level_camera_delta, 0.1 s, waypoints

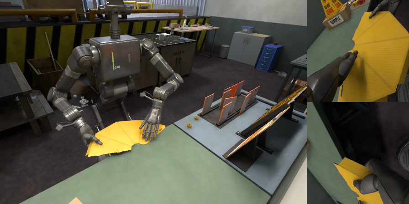R -246 633 597, 92 1 -40, -9 98 -18, 0, tips 16 39 123, 21 52 126, 4 51 123, -13 49 122, -27 50 109. L -2 662 769, -10 98 14, 25 -12 96, 29, tips 55 -104 74, 27 -143 97, 4 -153 103, -18 -145 97, -40 -121 88. Base. Camera 1487, 2 53 85, 100 -3 0

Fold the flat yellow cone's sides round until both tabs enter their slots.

R502490500499500505500t505537478i498477488m501494496r502494497l500500500 L500506502507500498485t500500500i500500500m499510510r499501501l499498497 B500500500
